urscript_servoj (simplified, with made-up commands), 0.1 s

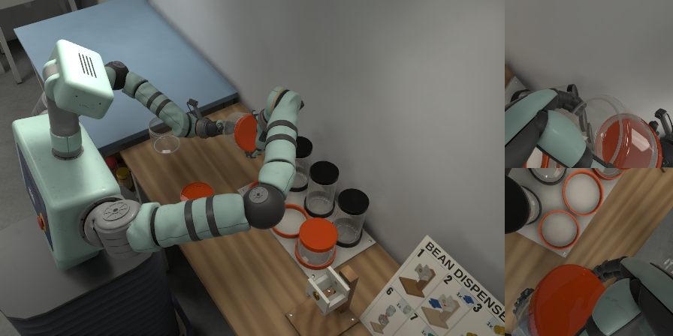R joints 103 59 -73 88 -84 102 -52, 520 -76 267, 2 86 -51, -40 -46 -79, 81, tips 12 -22 98, 19 91 102, 4 89 106. L joints 67 55 -76 111 93 34 85, 522 2 228, 0 -86 51, -91 20 35, 81, tips 15 13 102, 17 -93 101, 3 -92 104. Torso joints 191. Base. Camera 7 -872 1173, 37 57 -74, 84 -54 0
right: servoj([1.7996, 1.0306, -1.2739, 1.5337, -1.4658, 1.7721, -0.9138])
right: rq_move(0)
right: set_thumb([0.012, -0.022, 0.098])
right: set_index([0.019, 0.091, 0.102])
right: set_middle([0.004, 0.089, 0.106])
left: servoj([1.1716, 0.9631, -1.3226, 1.9367, 1.6246, 0.5979, 1.4818])
left: rq_move(0)
left: set_thumb([0.015, 0.013, 0.102])
left: set_index([0.017, -0.093, 0.101])
left: set_middle([0.003, -0.092, 0.104])
set_torso([0.191])
set_base([0.000, 0.000, 0.0000])

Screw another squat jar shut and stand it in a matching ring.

right: servoj([1.7914, 0.9456, -1.3043, 1.3281, -1.3302, 1.9784, -0.7833])
right: set_thumb([0.011, 0.007, 0.105])
right: set_index([0.017, 0.066, 0.105])
right: set_middle([0.004, 0.063, 0.105])
left: servoj([1.1714, 0.9620, -1.3220, 1.9368, 1.6254, 0.5995, 1.4769])
left: rq_move(8)
left: set_thumb([0.011, -0.019, 0.104])
left: set_index([0.016, -0.061, 0.105])
left: set_middle([0.005, -0.068, 0.105])
set_base([0.000, 0.000, -0.0001])
